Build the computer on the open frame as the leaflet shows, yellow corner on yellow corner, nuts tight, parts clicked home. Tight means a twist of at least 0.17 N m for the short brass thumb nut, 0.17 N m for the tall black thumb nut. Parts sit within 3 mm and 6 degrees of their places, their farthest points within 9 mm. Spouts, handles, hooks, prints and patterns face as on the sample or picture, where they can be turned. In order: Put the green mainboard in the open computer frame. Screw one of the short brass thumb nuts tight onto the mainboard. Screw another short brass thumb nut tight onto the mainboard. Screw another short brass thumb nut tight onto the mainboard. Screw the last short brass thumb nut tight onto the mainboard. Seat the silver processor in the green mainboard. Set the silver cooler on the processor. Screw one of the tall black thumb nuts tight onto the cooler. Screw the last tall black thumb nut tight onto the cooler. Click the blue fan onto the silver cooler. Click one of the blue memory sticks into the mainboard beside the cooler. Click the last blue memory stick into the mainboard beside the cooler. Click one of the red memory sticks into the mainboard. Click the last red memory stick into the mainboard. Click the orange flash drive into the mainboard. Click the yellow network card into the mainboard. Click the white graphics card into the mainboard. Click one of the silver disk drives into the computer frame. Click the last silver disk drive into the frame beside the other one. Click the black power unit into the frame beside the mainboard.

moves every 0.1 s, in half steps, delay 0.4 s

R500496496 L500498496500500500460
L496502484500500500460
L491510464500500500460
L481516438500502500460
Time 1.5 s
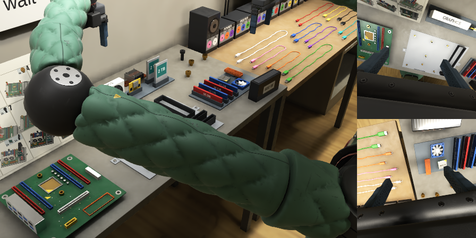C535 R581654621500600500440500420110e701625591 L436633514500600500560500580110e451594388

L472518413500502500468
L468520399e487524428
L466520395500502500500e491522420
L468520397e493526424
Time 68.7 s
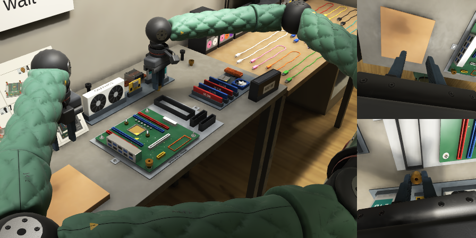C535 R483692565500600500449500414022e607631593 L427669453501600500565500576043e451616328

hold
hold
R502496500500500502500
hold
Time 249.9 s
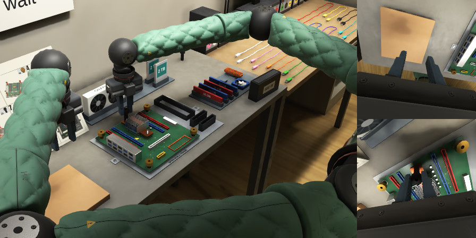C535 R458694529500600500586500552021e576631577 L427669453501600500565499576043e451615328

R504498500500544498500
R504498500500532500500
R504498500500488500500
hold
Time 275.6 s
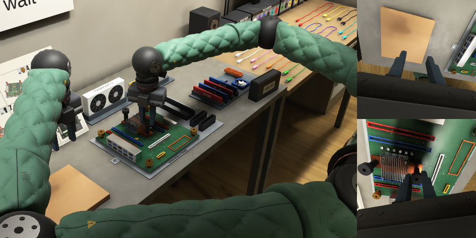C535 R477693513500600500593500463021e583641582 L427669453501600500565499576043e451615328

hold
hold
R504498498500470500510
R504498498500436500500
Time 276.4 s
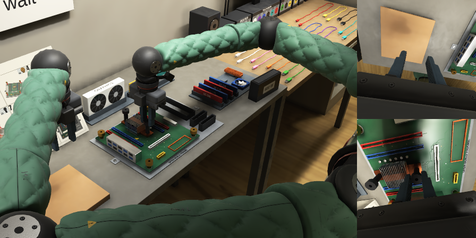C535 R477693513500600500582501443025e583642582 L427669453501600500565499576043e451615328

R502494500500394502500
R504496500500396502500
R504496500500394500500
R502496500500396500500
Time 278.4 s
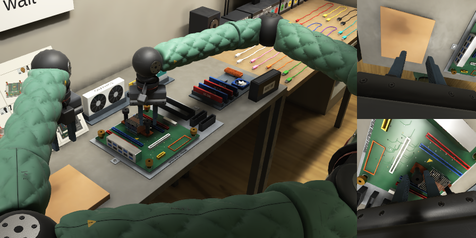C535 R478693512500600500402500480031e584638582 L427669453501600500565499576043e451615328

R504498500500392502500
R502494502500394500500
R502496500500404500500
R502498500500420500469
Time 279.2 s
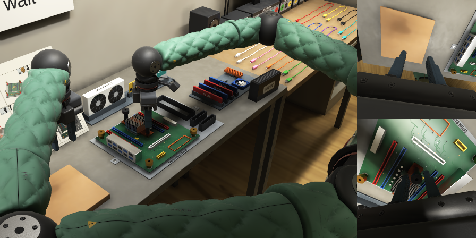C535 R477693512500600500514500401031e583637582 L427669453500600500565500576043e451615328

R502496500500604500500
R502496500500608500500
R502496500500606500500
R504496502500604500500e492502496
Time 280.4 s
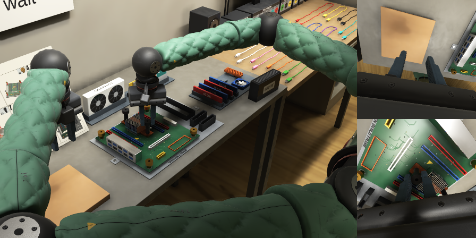C535 R477693512500600499401500489022e583638582 L427669453501600500565499576043e451616328

R506496502500606498500e490504494
R506496502500604498500
R506496500500606498500
R508496500500604498500
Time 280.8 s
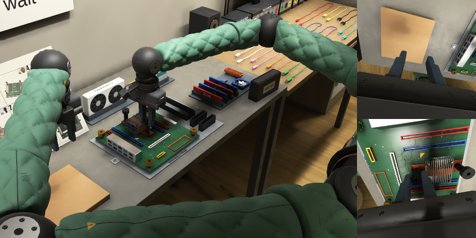C535 R477693512499600499423500564022e584639582 L427669453501600500565499576043e451616328

R506496500498604498500e490508494
R506496500498606498500
R504496500500608498500
R504496500500608498500
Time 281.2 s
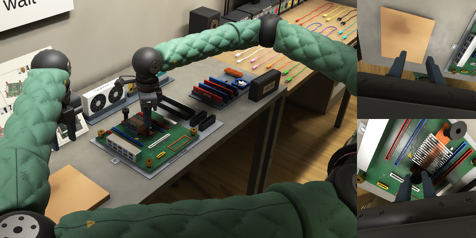C535 R477693512499600500494500600022e583640582 L427669453501600500565499576043e451615328

R504496500500608498500e490508494
R504496500500606500500
R506496500500606500500
R506496500500604500500
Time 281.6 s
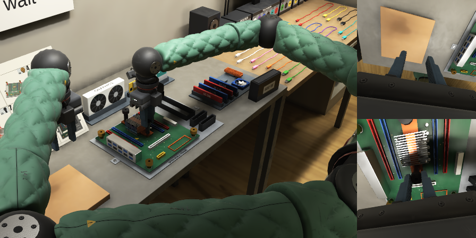C535 R477693512500600500567500574021e583640582 L427669453501600500565499576043e451615328

R506496500500600500500e492504496
R506496500500586500500
R506496500500566500500
R506496500500536500500
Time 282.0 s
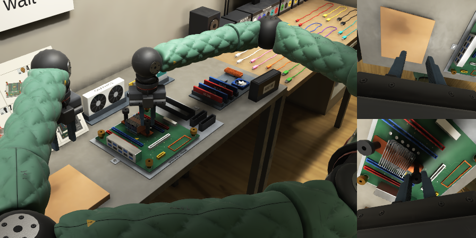C535 R477693512500600500600500502021e583641582 L427669453501600500565499576043e451615328

hold
hold
R504496500500500500500
hold
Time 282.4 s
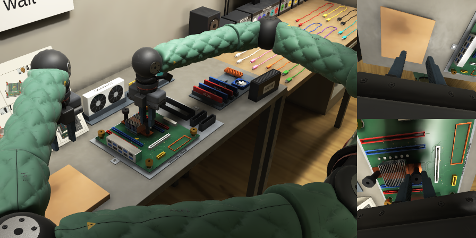C535 R477694512500600500581500441021e583641582 L427669453501600500565499576043e451615328

hold
hold
hold
R504498500500500500500
hold
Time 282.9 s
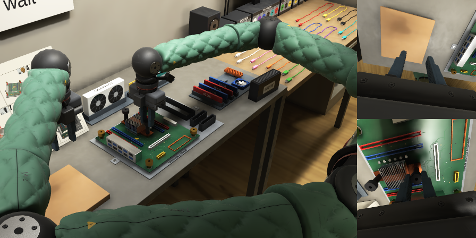C535 R477694512500600500577500436021e583641582 L427669453501600500565499576043e451615328

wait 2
R504496500500468500510
R506496500500436500500
R506496500500412500500
R504496500500400500500
R502498500500394500500
R502498500500394500500
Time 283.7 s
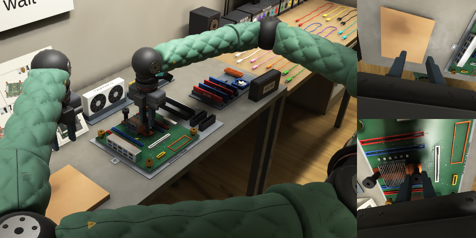C535 R477693512500600500586500449022e583641582 L427669453501600500565499576043e451615328

R502498500500392500500
R502498500500394502500e492496496
R504496500500392502500
R504494502500394500500
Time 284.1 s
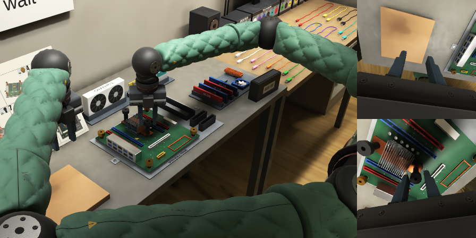C535 R478693512500600500598500522031e583641582 L427669453500600500565500576043e451615328

R504496500500394500500
R502498500500394500500
R502498500500396500500
R504498500500394500500
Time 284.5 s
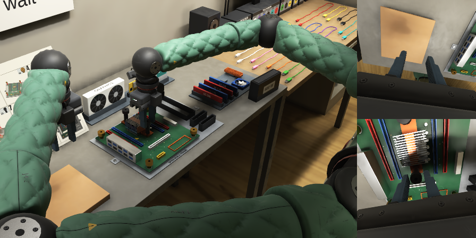C535 R478693512500600500551500586031e583640582 L427669453501600500565499576043e451616328

R504498500498394500500
R502496500498394500500e490500494
R502496500500394502500
R504496500500394502500
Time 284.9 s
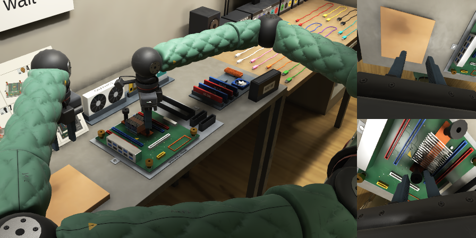C535 R477693512500600500483500599031e583640582 L427669453501600500565500576043e451616328

R504500500500394500500
R502496500500396500500
R502498500500394500500
R502498500500394500500
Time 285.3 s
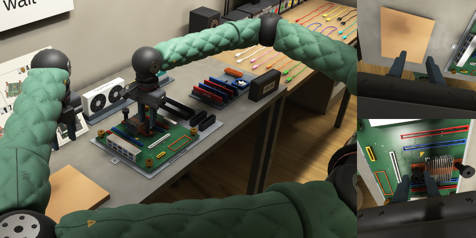C535 R477693512500600500417500556031e583638582 L427669453500600500565499576043e451615328

R504496500500394500500
R504496500500396502500e496500498
R504498500498394502500
R502496500500394500500
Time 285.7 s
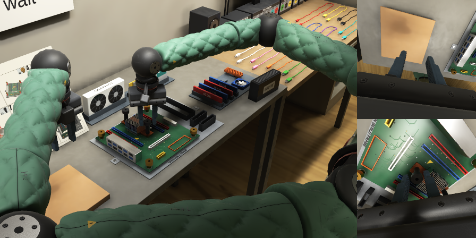C535 R477694512500600500402500479031e583639582 L427669453501600500565499576043e451615328

R502496500500394500500
R502498500500396500500
R502498500500402500500
R502496500500418500469
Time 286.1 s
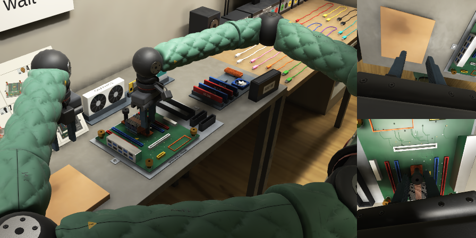C535 R478694512500600500447499415031e584638582 L427669453501600500565500576043e451616328

R504496500500466500500
R504496500500524500500e492498496
R504498500500568500500
R504498500500596500500
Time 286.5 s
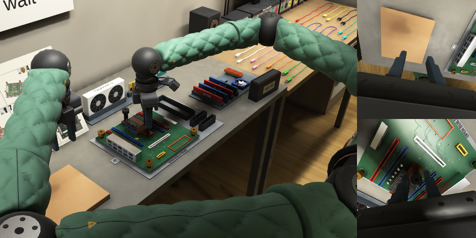C535 R477694512500600500530499405031e583638582 L427669453501600500565499576043e451615328

R504498500500604500500
R504498500500606500500
R504498500500604500500
R504498500500606500500
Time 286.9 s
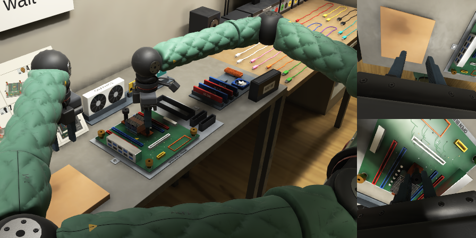C535 R477693512500600499506499400022e583637582 L427669453500600500565499576043e451617328

R504498500500606498500
R504498502500606498500
R504498502500606500500
R504498502502606500500
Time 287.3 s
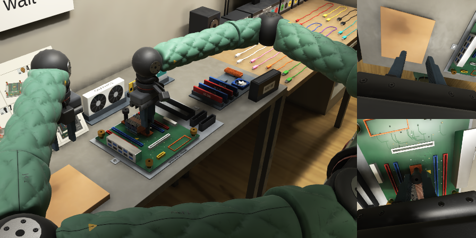C535 R477694512500600499432499427022e583638582 L427669453501600500565499576043e451616328

R504498502500606498500e490502494
R504498502500606498500
R506498502500606498500
R506498500500606498500
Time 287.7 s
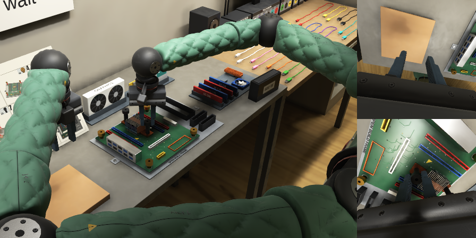C535 R477694512500600499400500499022e583639582 L427669453501600500565499576043e451616328

R506498500500606498500
R506498500500606498500
R504498500500608498500
R504498500500604498500
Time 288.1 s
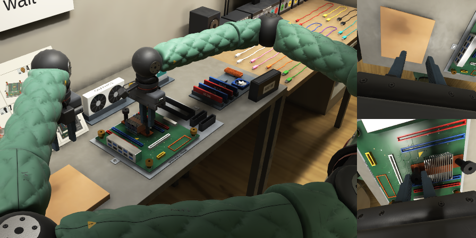C535 R477694512500600499430500572021e583639582 L427669453501600500565500576043e451615328

R504498500500606498500e490506494
R504498500500606498500
R504498500500606500500
R504498500500606500500
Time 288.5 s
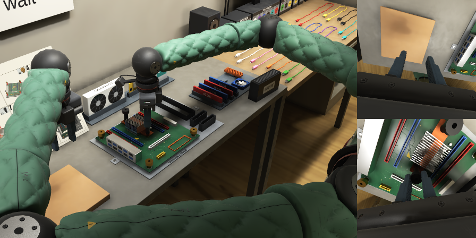C535 R477694512500600500503500600021e583640582 L427669453501600500565500576043e451615328

R504498500500604500500e490508494
R504498500500608500500
R504498500500606498500
R506498500500604498500
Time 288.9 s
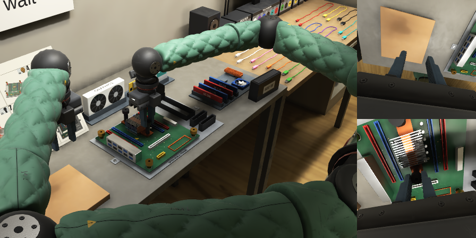C535 R477694512500600500568500573021e583640582 L427669453501600500565499576043e451615328

R506498500500600500500e490508494
R506498500500588500500
R506498500498566500500
R506498500498534500500
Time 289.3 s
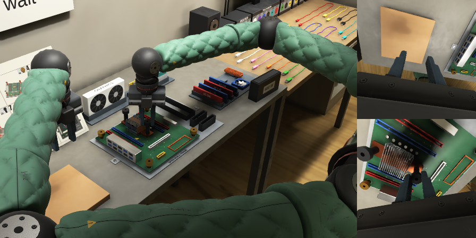C535 R477694512500600500600500491021e583641582 L427669453501600500565499576043e451615328

hold
hold
R504496500500500500500
hold
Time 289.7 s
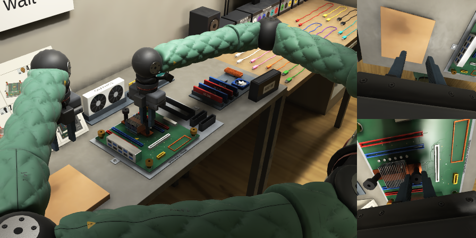C535 R477694512500600500579500438021e583642582 L427669453501600500565499576043e451615328

hold
hold
R504498500500500500500
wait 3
R504498500500470500510
R506498500500440500500
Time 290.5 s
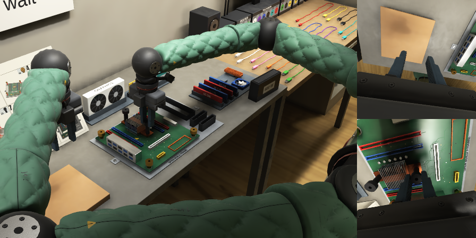C535 R477694512500600500577500436021e583642582 L427669453501600500565499576043e451615328

R504498500500416500500
R502496500500402500500
R502496500500394500500
R502496500500392500500
R504498500500396502500
